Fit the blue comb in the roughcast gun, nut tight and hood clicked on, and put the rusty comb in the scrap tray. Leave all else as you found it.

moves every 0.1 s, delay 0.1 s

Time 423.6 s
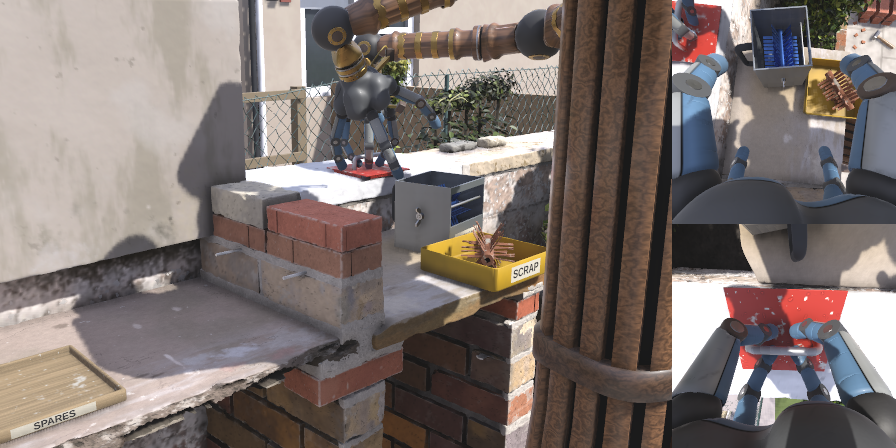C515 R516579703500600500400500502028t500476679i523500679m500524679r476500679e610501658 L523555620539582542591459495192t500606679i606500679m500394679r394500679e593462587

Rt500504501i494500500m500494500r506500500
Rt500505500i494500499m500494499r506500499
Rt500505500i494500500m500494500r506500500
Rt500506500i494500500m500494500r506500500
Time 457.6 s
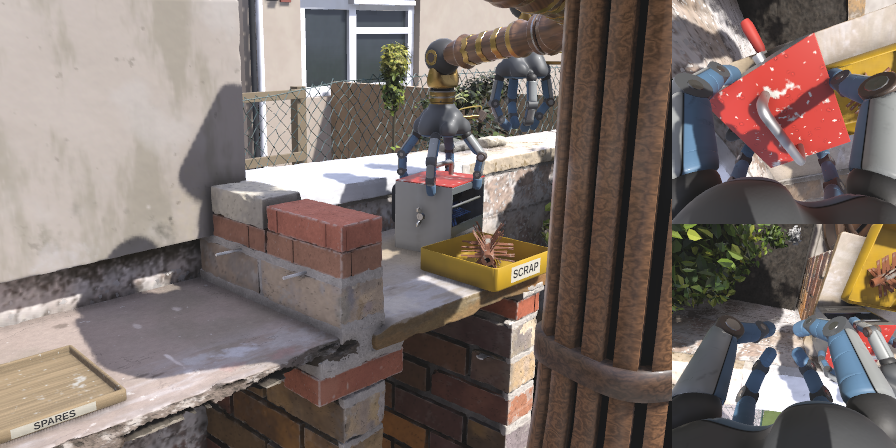C515 R608553684500600499401500488042t500469679i531500679m500531679r469500679e702493644 L557584660501600500594499465147t500584679i588500680m500418679r409501680e611492573

Le496524496
Le495523497
Le494523497
Li437501489r566498490e494519498
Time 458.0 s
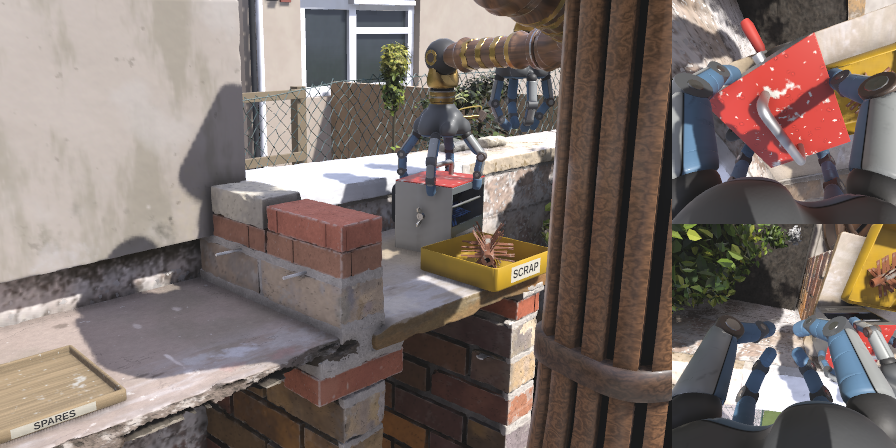C515 R608553684500600499401500488042t500469679i531500679m500531679r469500679e702493644 L557584660501600500594499465147t500584679i588501680m500418679r409501680e610502570

L500494498
L500487498
L502470497
L503451495i436499488m500563484r566499489
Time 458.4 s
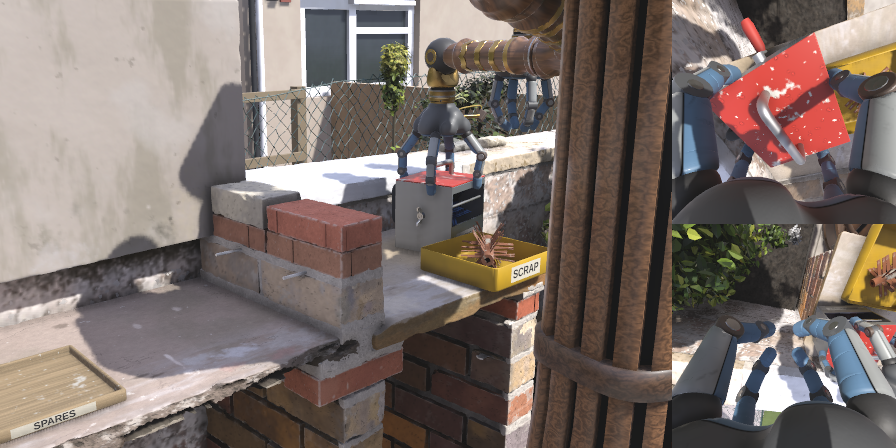C515 R607554685500600499401500488042t500469679i531500679m500531679r469500679e702493643 L557580660501600500594499465147t500584679i588501680m500418679r409501680e610506569

L505434493e505487500
L504433490
L500443486e503493499
L495455485e501496500
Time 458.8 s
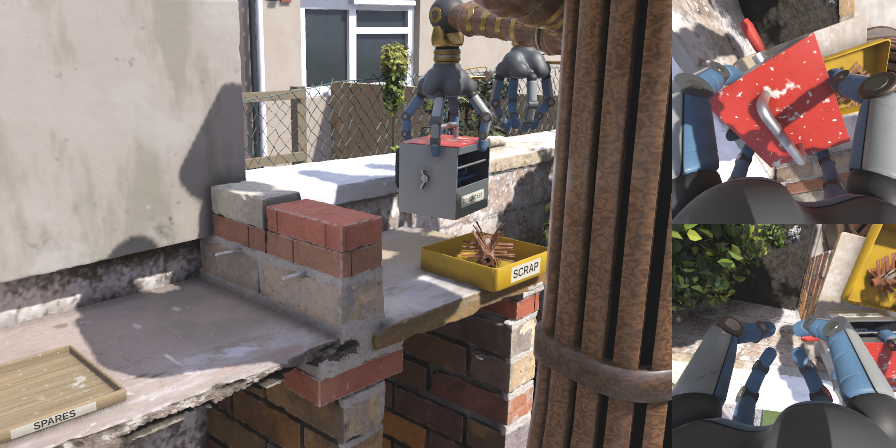C515 R608553684500600499401500488042t500469679i531500679m500531679r469500679e702493643 L559556656501600500593499464147t500584679i588501680m500418679r409501680e613501568

L495472490e500494502
L498486496e500494502
Le499497502
Le498500502
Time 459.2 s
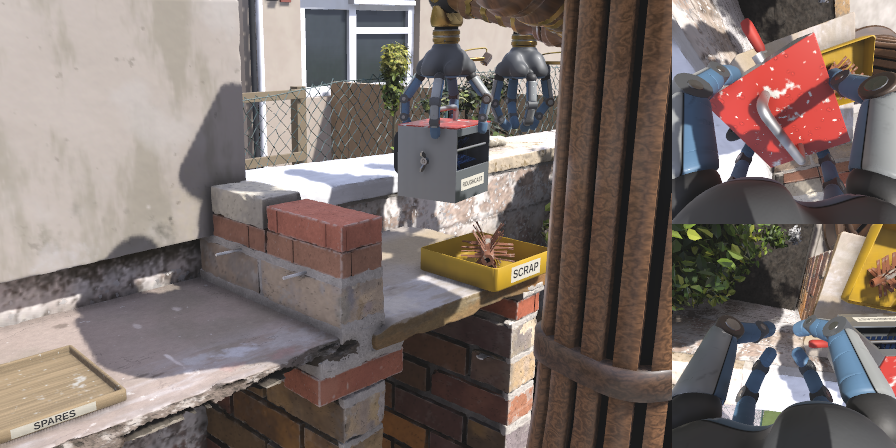C515 R607553684500600499401500488042t500469679i531500679m500531679r469500679e702493643 L557551654501600500594499465147t500584679i588501680m499418679r409501680e613500568

Le499497502
hold
hold
hold
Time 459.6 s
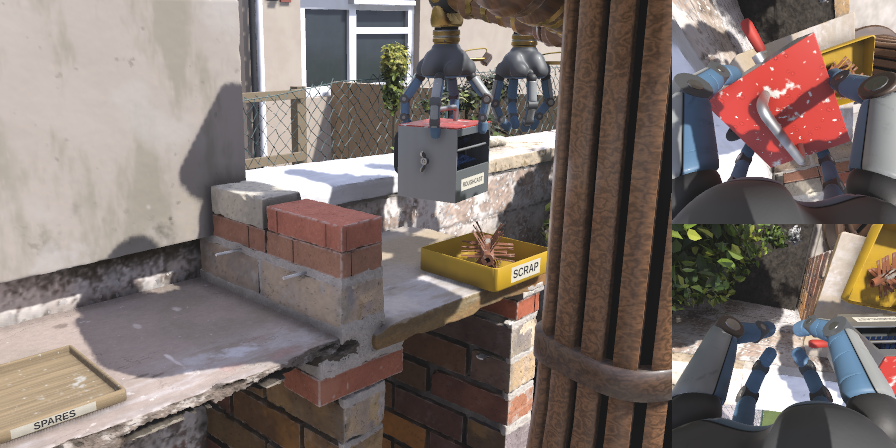C515 R608553684500600499401500488042t500469679i531500679m500531679r469500679e702493643 L557551654501600500594499465147t500584679i588501680m499418679r409501680e613500568

L489482484
L477471469e501505497
L471469460e501505497
L470473459e501502498
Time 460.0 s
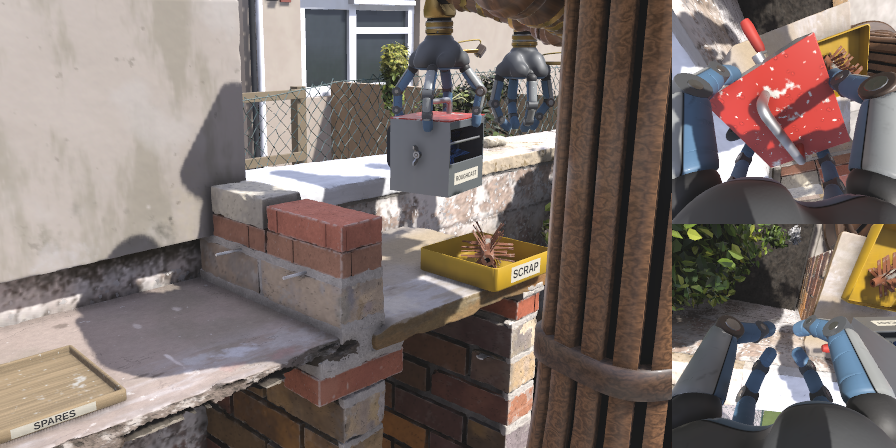C515 R608553685500600499401500488042t500469679i531500679m500531679r469500679e702493643 L551545645501600500593499464147t500584679i588501680m500418679r409501680e614501567

L469474459e500499501
L468474459e498498504
L469474460e496497506
L469474459e494497508
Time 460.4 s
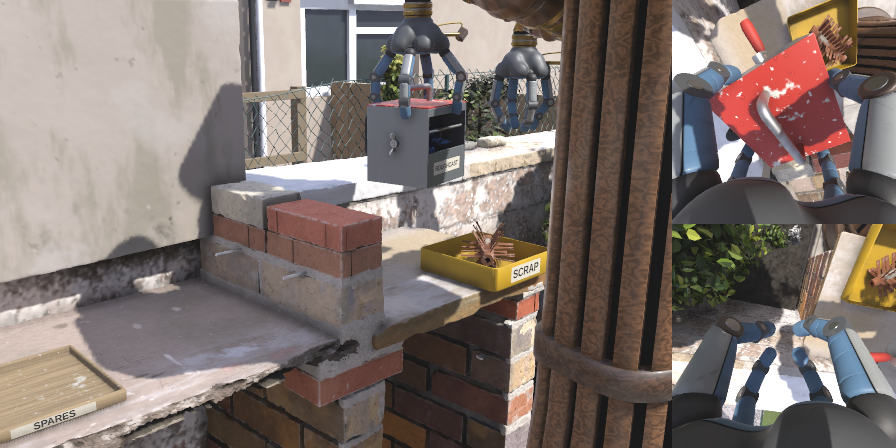C515 R607553684500600499401500488042t500469679i531500679m500531679r469500679e702493643 L536535626501600501593499464146t500584679i588501680m500418679r409501680e613502567

L468474458e494495510
L468474458e491493513
L468474459e493475515
L467476460e499452514
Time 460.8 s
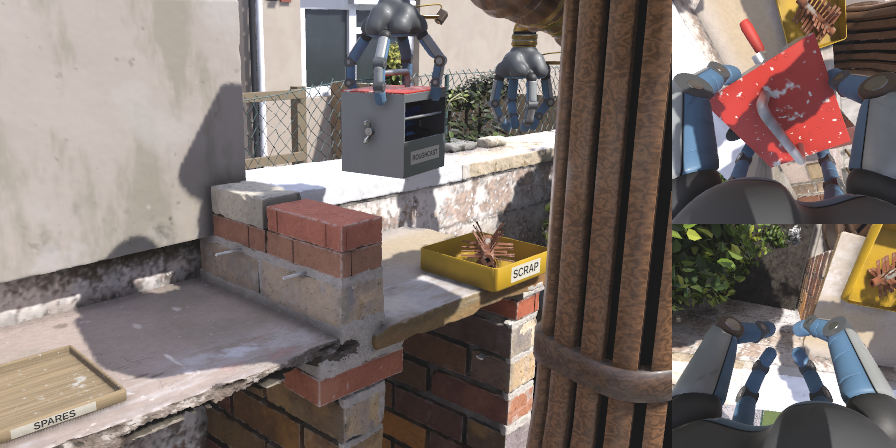C515 R607553684500600499401500488042t500469679i531500679m500531679r469500679e702493643 L524527610501600501593499464146t500584679i588501680m499418679r409501680e610500570

L467479460500501501500e500437512
L465483460e495433512
L463488460499502502500e488436512
L461491461499503502500e478458517
